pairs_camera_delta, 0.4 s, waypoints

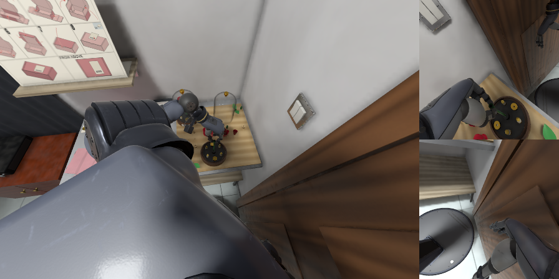R 183 473 570, -34 68 65, 60 -38 71, 96, tips 15 -12 123, 21 106 124, 4 106 125, -13 107 122, -28 104 102. L 23 5 653, -1 58 81, -99 -12 6, 1, tips 17 -35 124, 16 -57 125, 7 -44 64, -10 -42 57, -22 -41 52. Base. Head 51 60. Camera 1537, 0 -50 -87

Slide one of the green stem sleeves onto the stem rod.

R: position x=+0 y=+0 z=+0 | L: position x=+0 y=+24 z=+43 rotation rx=-0.1 ry=+0.0 rz=-0.1 grip=-1 thumb thumb_x=+0 thumb_y=-7 thumb_z=-2 index index_x=+1 index_y=+6 index_z=-2 middle middle_x=+0 middle_y=+0 middle_z=+0 ring ring_x=+0 ring_y=+0 ring_z=+0 little little_x=+0 little_y=+0 little_z=+0 | base forward=+0 left=+0 turn_left=+0.0 | head pan=-0.1 tilt=+0.0
